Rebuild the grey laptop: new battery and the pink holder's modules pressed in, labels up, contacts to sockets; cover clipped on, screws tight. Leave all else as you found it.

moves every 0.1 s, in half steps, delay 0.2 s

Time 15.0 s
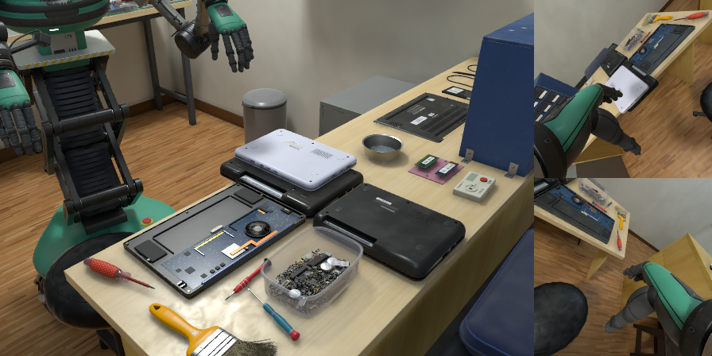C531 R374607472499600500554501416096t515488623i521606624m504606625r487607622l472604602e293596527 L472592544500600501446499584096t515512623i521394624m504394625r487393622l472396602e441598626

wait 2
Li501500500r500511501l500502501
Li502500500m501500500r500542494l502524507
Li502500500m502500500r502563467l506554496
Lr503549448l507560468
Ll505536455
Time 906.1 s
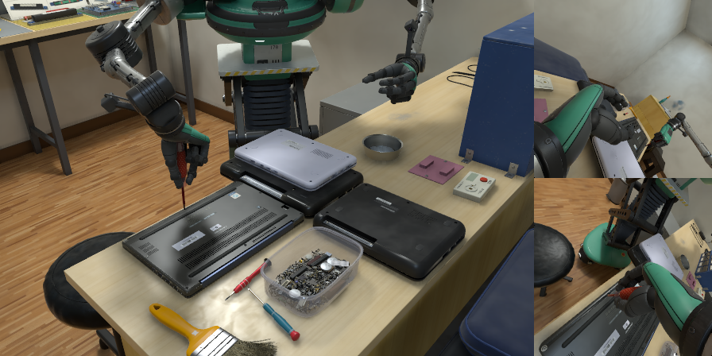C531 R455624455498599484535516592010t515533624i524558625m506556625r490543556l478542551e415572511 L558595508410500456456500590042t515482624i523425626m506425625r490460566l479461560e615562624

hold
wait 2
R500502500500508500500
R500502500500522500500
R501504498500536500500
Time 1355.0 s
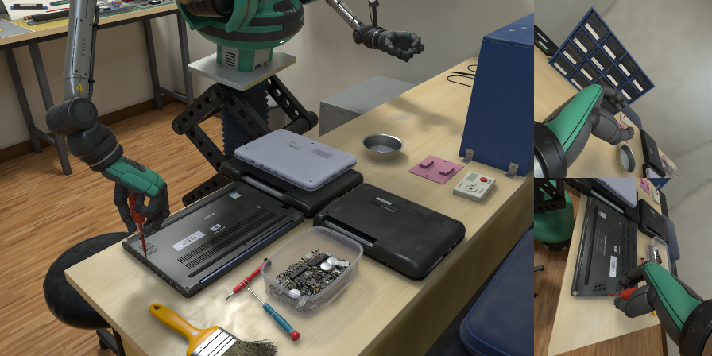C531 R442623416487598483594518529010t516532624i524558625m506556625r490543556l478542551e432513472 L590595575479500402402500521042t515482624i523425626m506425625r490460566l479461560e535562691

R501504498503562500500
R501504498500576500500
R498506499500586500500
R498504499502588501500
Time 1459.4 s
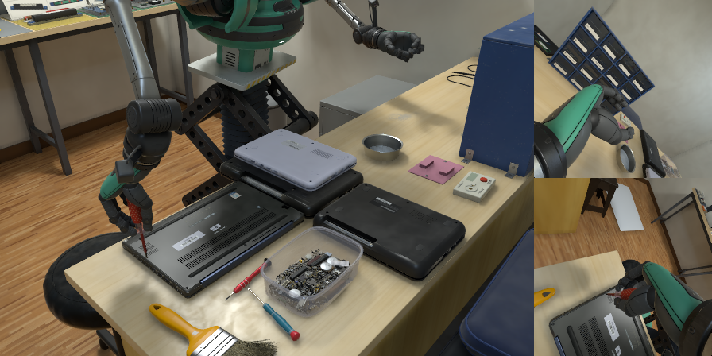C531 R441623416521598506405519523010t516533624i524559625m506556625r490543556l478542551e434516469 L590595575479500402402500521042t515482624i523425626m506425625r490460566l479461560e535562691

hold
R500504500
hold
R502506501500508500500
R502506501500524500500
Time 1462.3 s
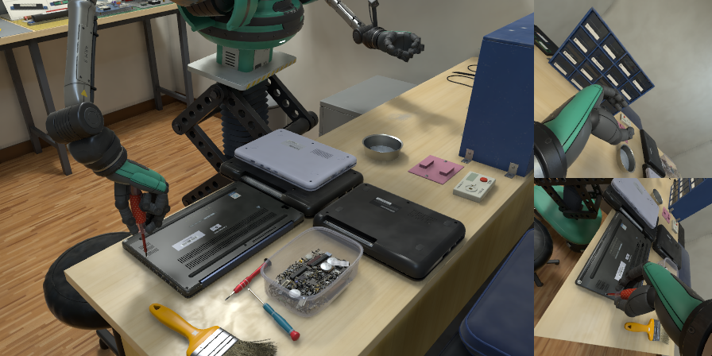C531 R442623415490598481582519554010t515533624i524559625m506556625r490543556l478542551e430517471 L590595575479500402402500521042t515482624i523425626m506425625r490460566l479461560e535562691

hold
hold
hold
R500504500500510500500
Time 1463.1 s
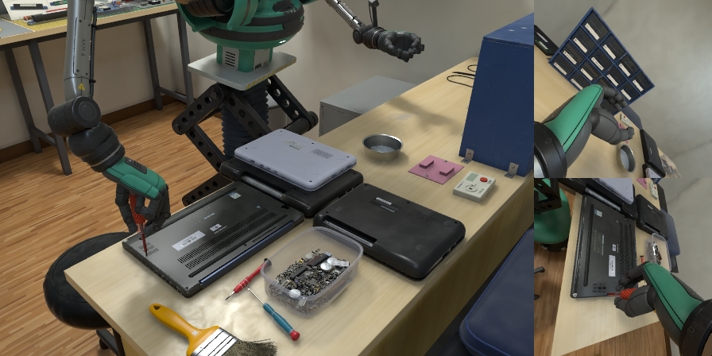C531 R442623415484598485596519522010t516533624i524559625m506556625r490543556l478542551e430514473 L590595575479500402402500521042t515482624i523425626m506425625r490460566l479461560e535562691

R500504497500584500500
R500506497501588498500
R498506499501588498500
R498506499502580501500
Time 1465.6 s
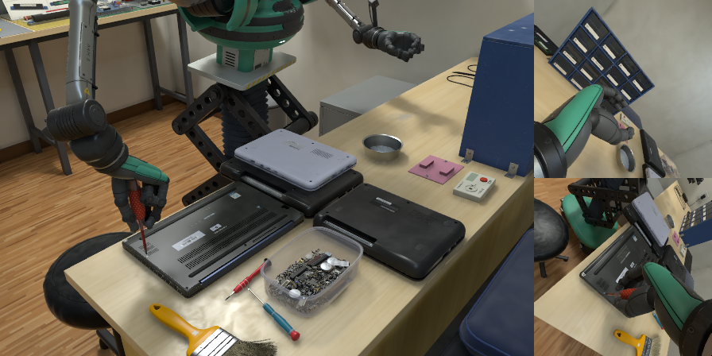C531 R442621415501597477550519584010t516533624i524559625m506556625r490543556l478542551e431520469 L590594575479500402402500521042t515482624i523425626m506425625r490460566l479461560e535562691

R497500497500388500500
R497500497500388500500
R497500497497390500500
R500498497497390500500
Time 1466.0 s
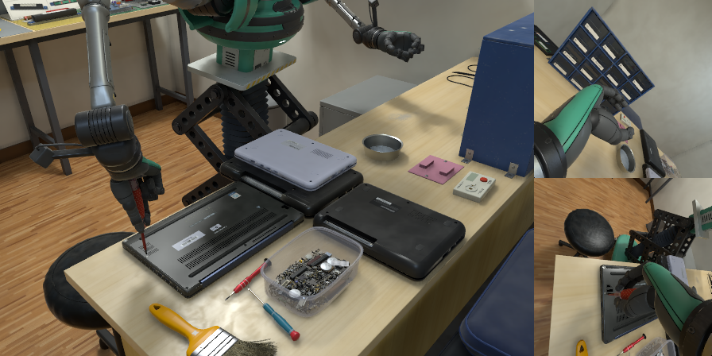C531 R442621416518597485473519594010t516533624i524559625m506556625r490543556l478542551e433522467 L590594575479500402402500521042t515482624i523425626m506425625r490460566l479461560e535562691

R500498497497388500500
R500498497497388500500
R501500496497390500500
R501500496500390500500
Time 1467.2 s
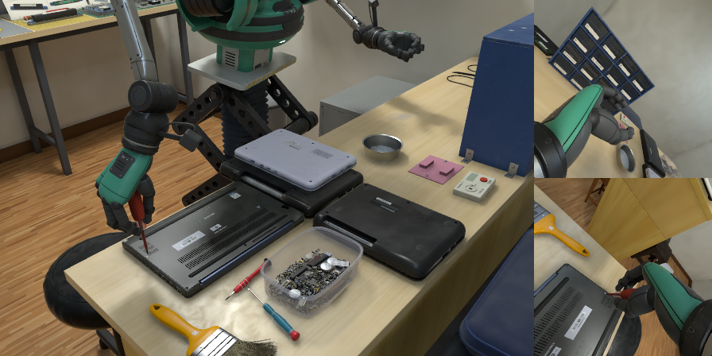C531 R442621415504597523434520427010t516533624i524559625m506556625r490543556l478542551e433507476 L590594575479500402402500521042t515482624i523425626m506425625r490460566l479461560e535562691

R498502499
R498506499
R498506499
hold
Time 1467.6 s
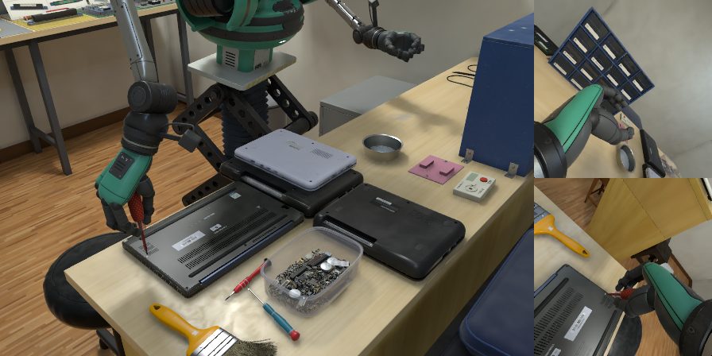C531 R441622415504597523434520427010t516533624i524559625m506556625r490543556l478542551e433507476 L590594575479500402402500521042t515482624i523425626m506425625r490460566l479461560e535562691

R500502500t504516494
R500504500
hold
hold
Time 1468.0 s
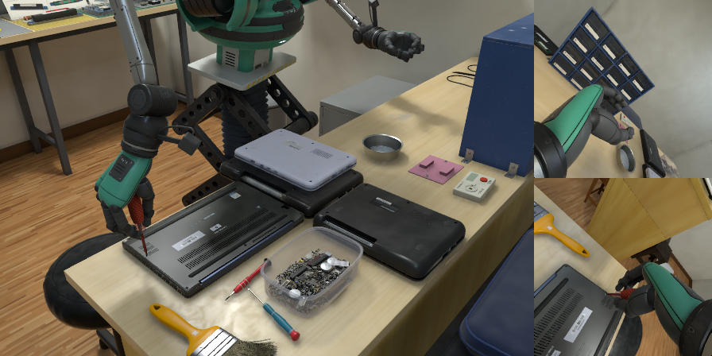C531 R441623415504597523434520428010t517533624i524559625m506556625r490543556l478542551e433507475 L590595575479500402402500521042t515482624i523425626m506425625r490460566l479461560e535562691

hold
hold
R500502500t502516495
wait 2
R502502501500508500500
R502504501500522500500
R500504503502540501500
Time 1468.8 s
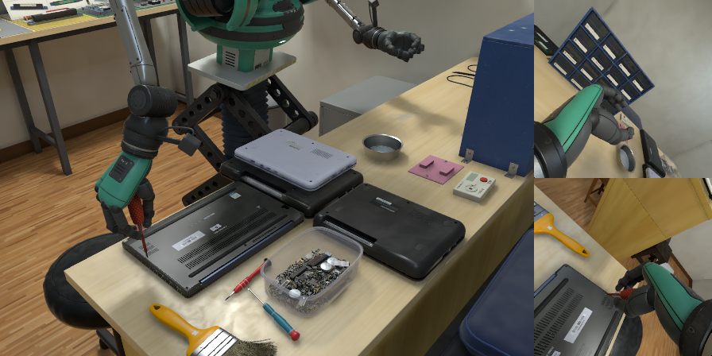C531 R441623415504597522434519428010t517533624i524559625m506556625r490543556l478542551e433508475 L590595575479500402402500521042t515482624i523425626m506425625r490460566l479461560e535562691

R499504504503556500500
R497506503503570500500
R497506503503582500500t501516495
R499506504503588500500
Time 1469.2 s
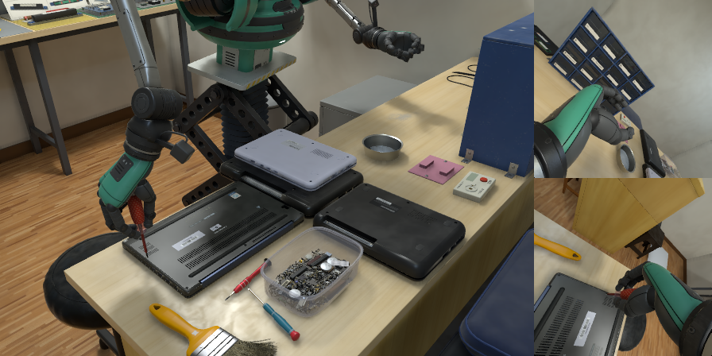C531 R441623415510597521417519447010t517533624i524559625m506556625r490543556l478542551e433510473 L590595575479500402402500521042t515482624i523425626m506425625r490460566l479461560e535562691

R499506504502588501500
R501504506502580501500
R500504503503566500500
R500506503501546498500
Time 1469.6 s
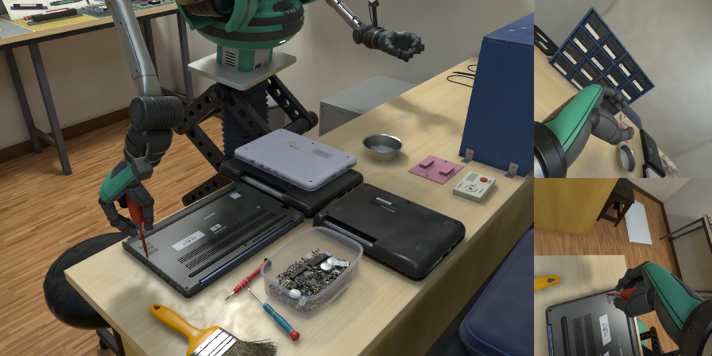C531 R441623416520597511402519504010t516533624i524559625m506556625r490543556l478542551e434515470 L590595575479500402402500521042t515482624i523425626m506425625r490460566l479461560e535562691

R500506503501522498500
hold
hold
R500506500502502501500
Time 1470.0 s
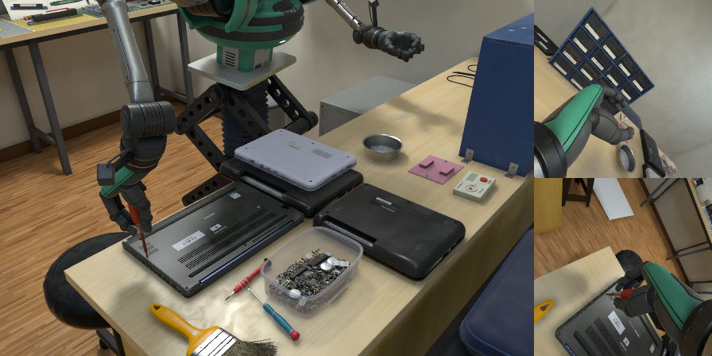C531 R441623416523597504409520537010t516533624i524559625m506556625r490543556l478542551e434518468 L590595575479500402402500521042t515482624i523425626m506425625r490460566l479461560e535562691

R502506501502516501500
R500504503500532500500
R500506503501548498500
R500506503501562498500
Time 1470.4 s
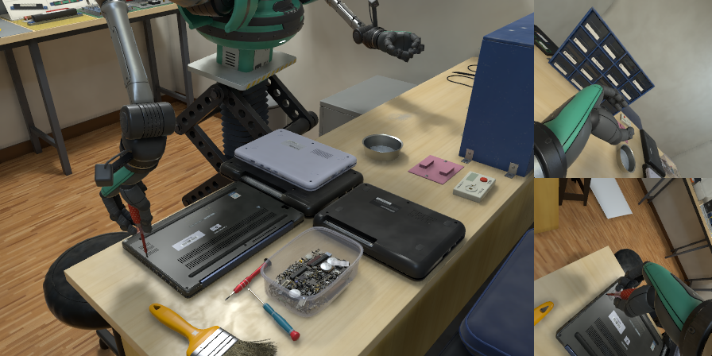C531 R441623416523597503411519541010t516533624i524559625m506556625r490543556l478542551e434519468 L590595575479500402402500521042t515482624i523425626m506425625r490460566l479461560e535562691

R502506504502576501500
R502504504502586501500
R503506503503588500500
R502506501503584500500
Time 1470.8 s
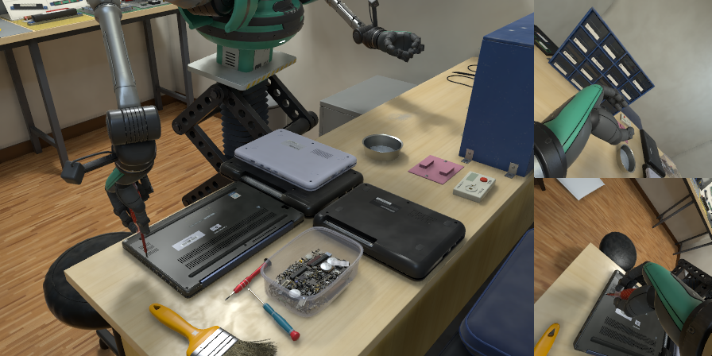C531 R442623416522597493436520575010t516533624i524559625m506556625r490543556l478542551e433522467 L590595575479500402402500521042t515482624i523425626m506425625r490460566l479461560e535562691

R502504501503574500500
R502504501500560500500
R500506500500534500500
R499506502
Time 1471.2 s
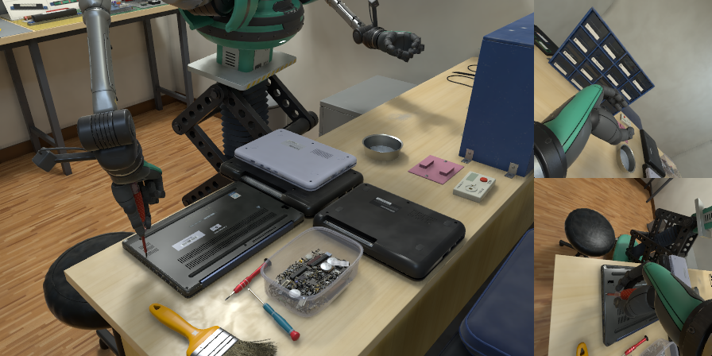C531 R442623416514597482489519597010t516532624i524559625m506556625r490543556l478542551e432523467 L590595575479500402402500521042t515482624i523425626m506425625r490460566l479461560e535562691

Rt500516495
hold
R500504500502504501500
R500504500502516501500
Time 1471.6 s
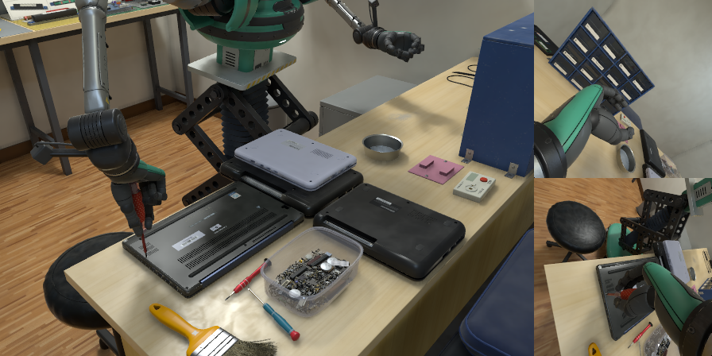C531 R442623416512597480504520598010t516532624i524559625m506556625r490543556l478542551e432523467 L590595575479500402402500521042t515482624i523425626m506425625r490460566l479461560e535562691

R502506501501532498500
R502506501501548498500
R503504500502562501500
R504504498502576501500
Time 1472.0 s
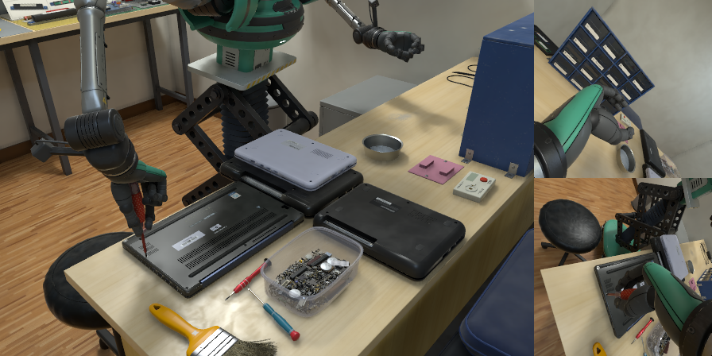C531 R442623416509597479515520597010t515532624i524558625m506556625r490543556l478542551e431523468 L590595575478500402402500522042t515482624i523425626m506425625r490460566l479461560e535562691

R504506498500586500500
R504506498500588500500
R503504500501586498500
R501504498501574498500
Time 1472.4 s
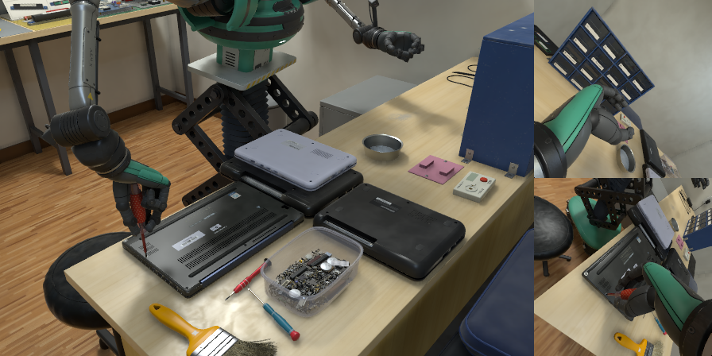C531 R442623416497597477561520576010t515533624i524558625m506556625r490543556l478542551e430519470 L590595575479500402402500521042t515482624i523425626m506425625r490460566l479461560e535562691

R501506498501558498500
R501506498502534501500t502517495
hold
hold
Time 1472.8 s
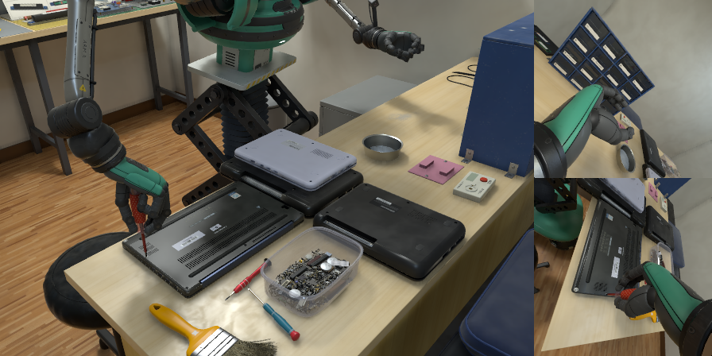C531 R443623416486597482592520535010t515532624i524558625m506556625r490543556l478542551e430515473 L590595575479500402402500521042t515482624i523425626m506425625r490460566l479461560e535562691

R499506502501500498500
hold
hold
R500506500500502500500
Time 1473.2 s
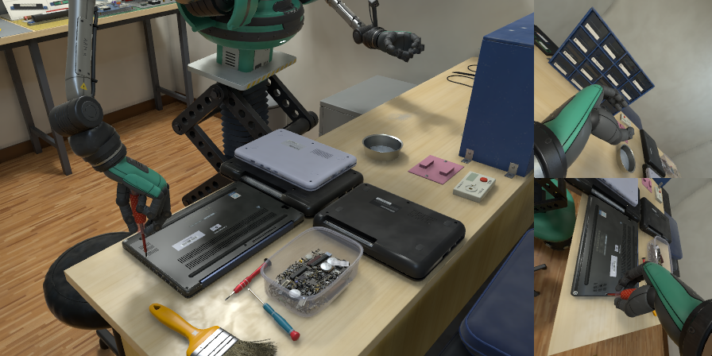C531 R443623416484597483593520530010t515533624i524558625m506556625r490543556l478542551e430514473 L590595575479500402402500521042t515482624i523425626m506425625r490460566l479461560e535562691

R500506500500516500500
R500506500500532500500
R501504498501548498500
R501504498503562500500
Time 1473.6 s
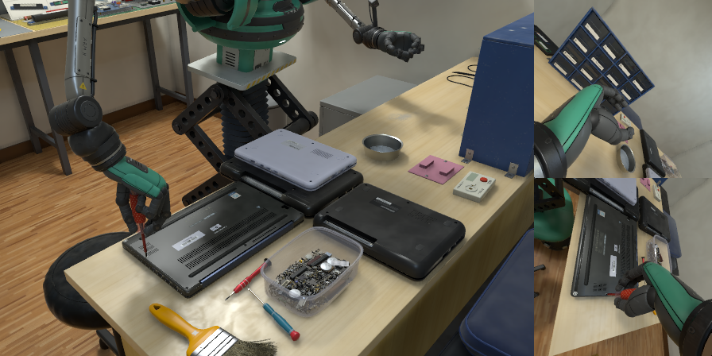C531 R442623416484597483595520526010t515533624i524558625m506556625r490543556l478542551e430514473 L590595575479500402402500521042t515482624i523425626m506425625r490460566l479461560e535562691

R503506497503576500500
R501506496502586501500
R500506497500588500500t503517495
R500504497500586500500
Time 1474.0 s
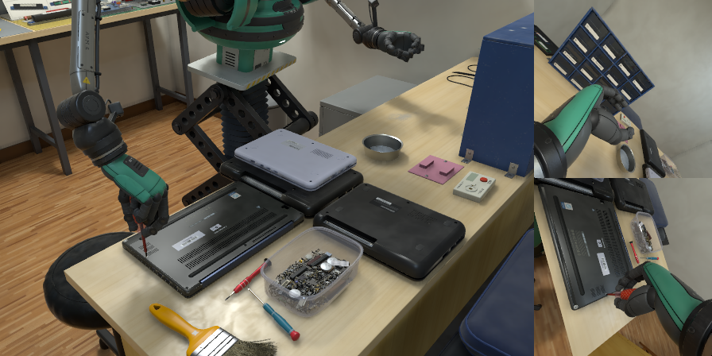C531 R443623415478597492597520484010t515533624i524558625m506556625r490543556l478542551e431510475 L590594575479500402402500521042t515482624i523425626m506425625r490460566l479461560e535562691

R500504497501574498500
R501506498501558498500
R502506501500534500500
hold
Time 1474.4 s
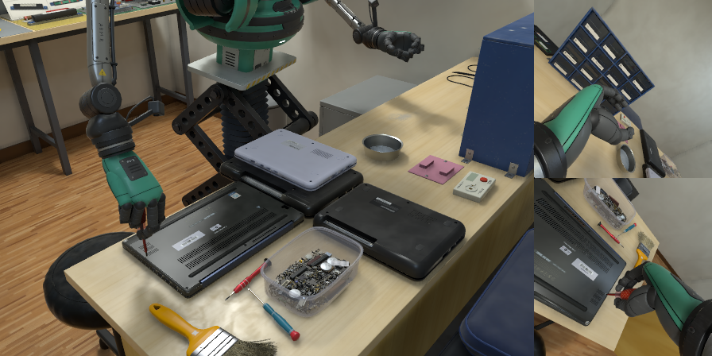C531 R442623415477597505571520432010t516533624i524558625m506556625r490543556l478542551e435504477 L590594575479500402402500521042t515482624i523425626m506425625r490460566l479461560e535562691

hold
R500506500501500498500
hold
hold
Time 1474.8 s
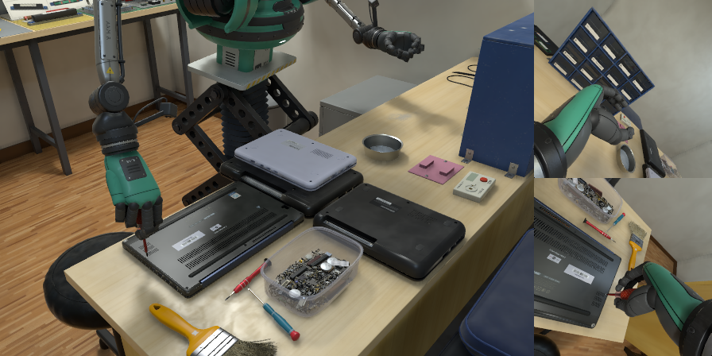C531 R443623415478597508560520422010t516533624i524558625m506556625r490543556l478542551e436503477 L590595575479500402402500521042t515482624i523425626m506425625r490460566l479461560e535562691

R502494501
R502484501501492498500
R502484501500456500500
R500492503498414499500
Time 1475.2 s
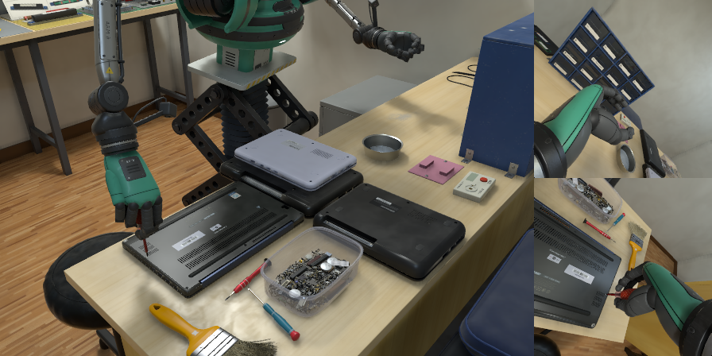C531 R443623415478597509560520423010t516533624i524559625m506556625r490543556l478542551e437503477 L590595575479500402402500521042t515482624i523425626m506425625r490460566l479461560e535562691

R501498506498392499500
R499500504498388499500
R499500504500390500500
R497500503500390500500
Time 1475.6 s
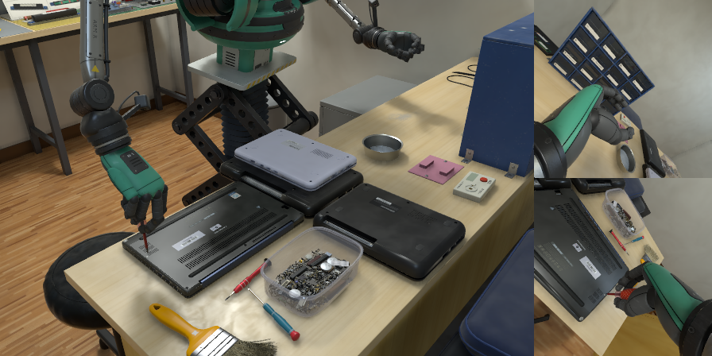C531 R443621415477597496591520463010t516533624i524559625m506557625r490543556l478542551e432506477 L590594575478500402402500522042t515482624i523425626m506425625r490460566l479461560e535562691

R497498503500388500500
R496498502500388500500
R493500502500388500500
R493500502500388500500
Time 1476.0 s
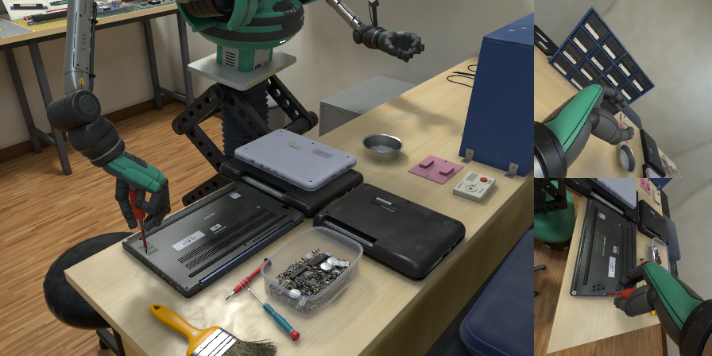C531 R443621416487597481589520540010t516533624i524559625m506557625r490543556l478542551e430514473 L590595575478500402402500522042t515482624i523425626m506425625r490460566l479461560e535562691

R494500501500390500500
R496500499500390500500
R496500499500388500500
R497500497498388499500
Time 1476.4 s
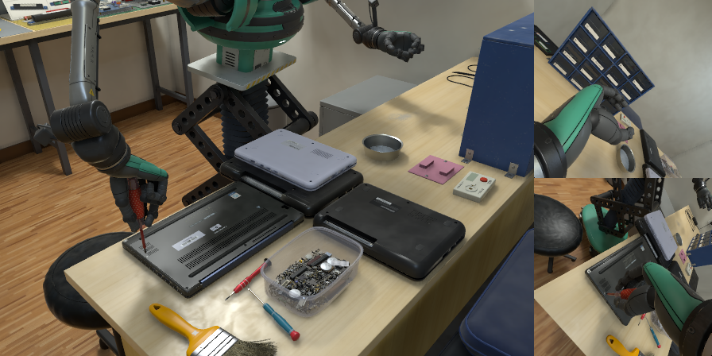C531 R442621416505597478532519593010t516533624i524559625m506557625r490543556l478542551e431520469 L590594575479500402402500521042t515482624i523425626m506425625r490460566l479461560e535562691

R495500496497390500500
R495498496497390500500
R498498496499388502500
R500500497499388502500
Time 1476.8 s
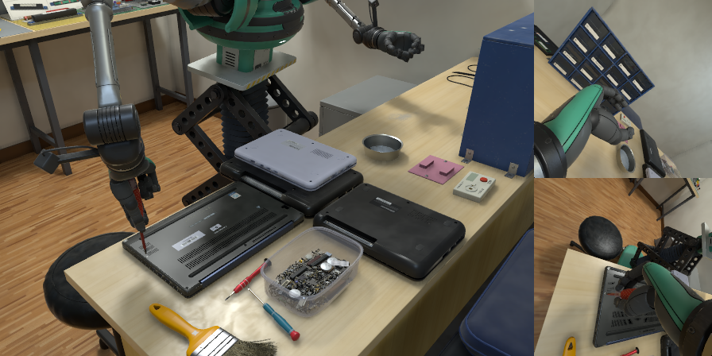C531 R441621416521597489455520587010t516533624i524559625m506557625r490543556l478542551e433521467 L590594575479500402402500521042t515482624i523425626m506425625r490460566l479461560e535562691

R499500494497390500500
R501500496498390499500
R501500496498390499500
R503500497497390500500
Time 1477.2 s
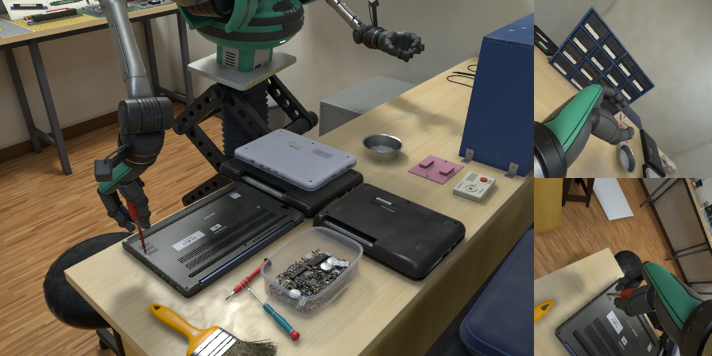C531 R441621415522597507406520527010t516533624i524559625m506557625r490543556l478542551e434516469 L590595575479500402402500521042t515482624i523425626m506425625r490460566l479461560e535562691

R503500497497390500500
R504500498498396499500
R502500501498434499500
R502498501498476499500
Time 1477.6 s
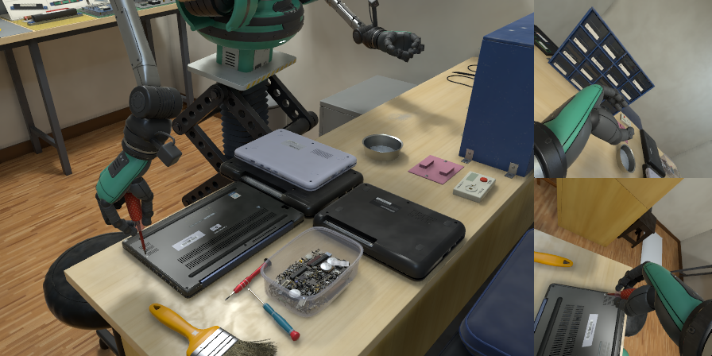C531 R441621415511597521416520450010t516533624i524559625m506557625r490543556l478542551e433509474 L590594575479500402402500521042t515482624i523425626m506425625r490460566l479461560e535562691

hold
R500500500
hold
R500504500
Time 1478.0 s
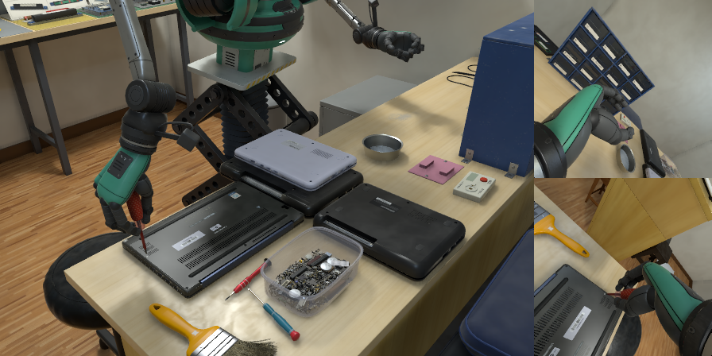C531 R441621415504597523434520427010t516533624i524559625m506557625r490543556l478542551e432507476 L590595575479500402402500521042t515482624i523425626m506425625r490460566l479461560e535562691

R501508498
R501510498
R500508500
hold
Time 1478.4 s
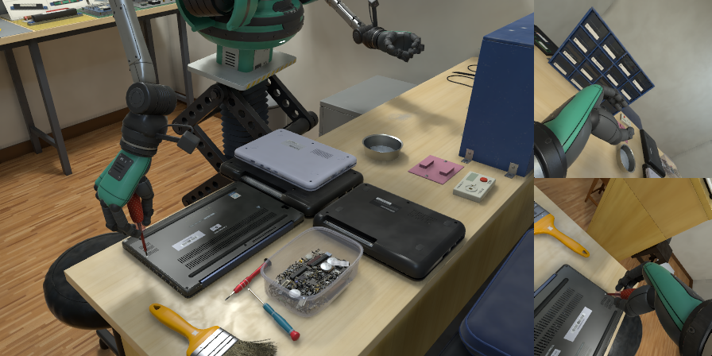C531 R441622415505597523434520428010t516533624i524559625m506557625r490543556l478542551e433507476 L590594575479500402402500521042t515482624i523425626m506425625r490460566l479461560e535562691

hold
R500502500500502500500
R499504502500516500500
R497504503500532500500
R497504503500548500500
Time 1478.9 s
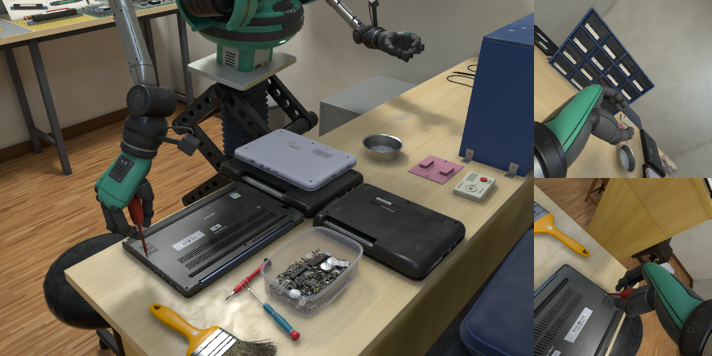C531 R441623415505597523434520428010t516533624i524559625m506556625r490543556l478542551e433508475 L590595575479500402402500521042t515482624i523425626m506425625r490460566l479461560e535562691

R497504503502562501500
R499506504503576500500
R498506506503586500500
R498504506503588500500
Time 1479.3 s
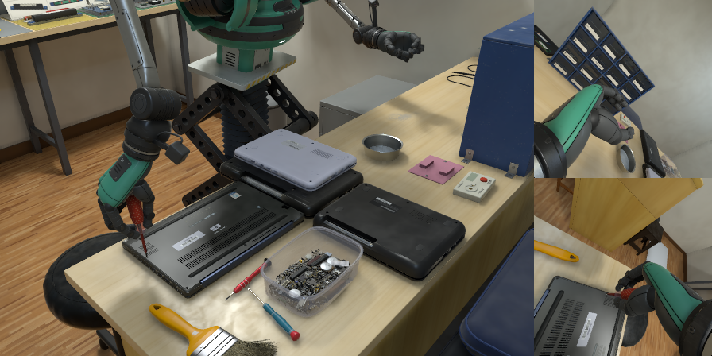C531 R441623415512597520414520453010t516533625i524559625m506556625r490543556l478542551e433510473 L590595575479500402402500521042t515482624i523425626m506425625r490460566l479461560e535562691

R498504506503586500500
R499506504503574500500
R499506504503558500500
R500506503502534501500
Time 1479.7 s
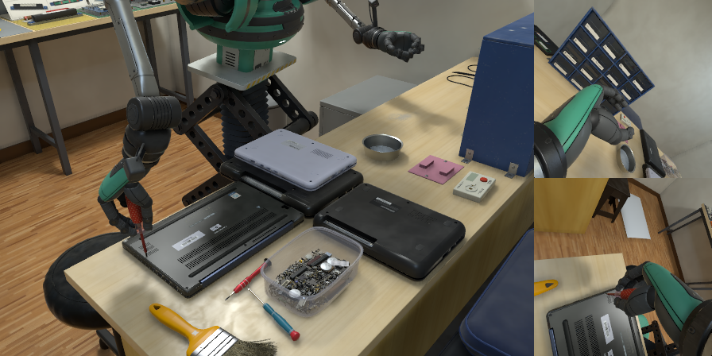C531 R441623416522597509403521511010t516533625i524559625m506556625r490543556l478542551e434515470 L590595575479500402402500521042t515482624i523425626m506425625r490460566l479461560e535562691

hold
hold
R499506502501504498500
R499504502501516498500
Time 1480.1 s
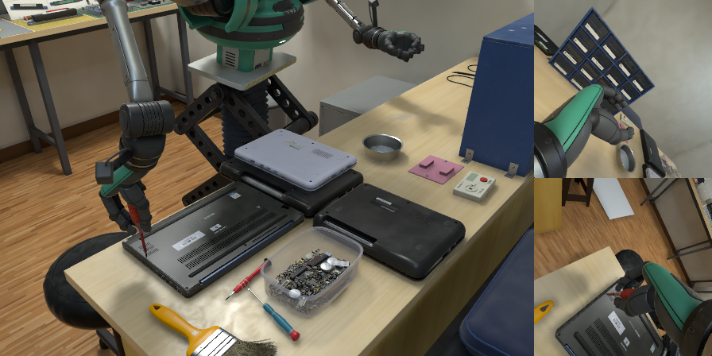C531 R441623416523597503409520537010t516533625i524559625m506556625r490543556l478542551e434518468 L590595575479500402402500521042t515482624i523425626m506425625r490460566l479461560e535562691

R500504503502530501500
R503506503502548501500
R503506503502562501500
R503504503503576500500
